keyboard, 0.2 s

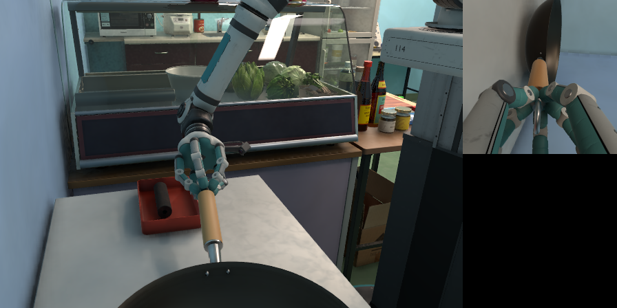R -44 353 681, 15 28 -95, -77 -57 -29, 12, tips 0 -15 146, 12 -5 146, 8 9 146, -8 12 146, -16 -5 147. Base. Camera 480, 1 38 92, 100 -2 0

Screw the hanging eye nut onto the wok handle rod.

> a1 i3 e6 l22 x12 little 1 -1 0
